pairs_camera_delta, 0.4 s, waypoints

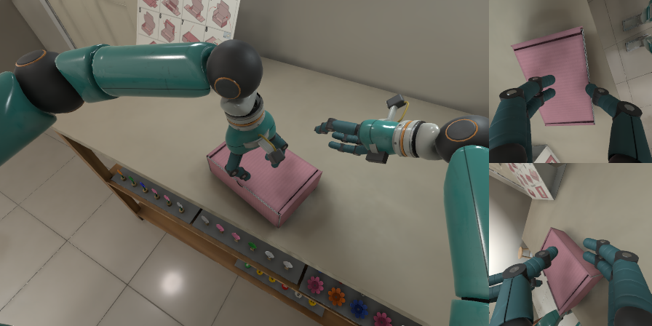R 184 -60 544, -53 -13 84, 77 34 54, 38, tips 0 -28 146, 12 27 147, -12 27 147. L 29 7 517, 18 53 83, -84 52 -16, 46, tips 0 32 145, 12 -31 147, -12 -31 147. Base. Camera 1320, -4 -58 -81

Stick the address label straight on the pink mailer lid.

R: position x=+0 y=-1 z=-1 rotation rx=+0.1 ry=-0.1 rz=+0.0 grip=+2 thumb thumb_x=+0 thumb_y=-1 thumb_z=+0 index index_x=+0 index_y=+1 index_z=+0 middle middle_x=+0 middle_y=+1 middle_z=+0 | L: position x=-12 y=-45 z=+18 rotation rx=+2.8 ry=+21.5 rz=+18.9 grip=-1 thumb thumb_x=+0 thumb_y=+0 thumb_z=+0 index index_x=+0 index_y=+1 index_z=+0 middle middle_x=+0 middle_y=+0 middle_z=+0 | base forward=+0 left=+0 turn_left=+0.0
